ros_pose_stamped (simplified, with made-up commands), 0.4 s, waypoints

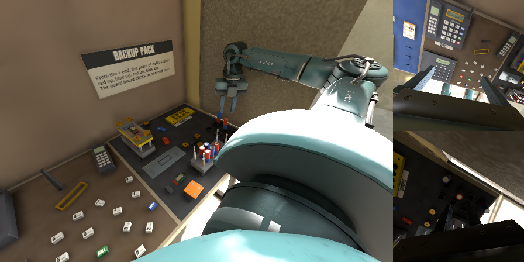R 306 -569 114, 0 1 -100, -81 -59 -1, 32. L 467 104 283, 0 0 -100, 0 -100 0, 110. Base. Head -53 39. Camera 81 -68 438, 47 -62 -63, -80 -61 0
right_pose: {position: {x: 0.3061, y: -0.5689, z: 0.1139}, orientation: {x: -0.892, y: 0.453, z: 0.000, w: 0.003}}
right_gripper: {position: 0.0319}
left_pose: {position: {x: 0.4670, y: 0.1045, z: 0.2832}, orientation: {x: 1.000, y: 0.000, z: 0.000, w: 0.000}}
left_gripper: {position: 0.1100}
base: {forward: 0.0000, left: 0.0000, turn_left: 0.000}
head: {pan: -0.921, tilt: 0.686}

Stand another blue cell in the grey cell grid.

right_pose: {position: {x: 0.3101, y: -0.5800, z: 0.0939}, orientation: {x: -0.904, y: 0.427, z: 0.000, w: 0.002}}
left_pose: {position: {x: 0.4671, y: 0.1046, z: 0.2830}, orientation: {x: 1.000, y: 0.001, z: 0.000, w: 0.000}}
base: {forward: -0.0002, left: 0.0000, turn_left: 0.000}
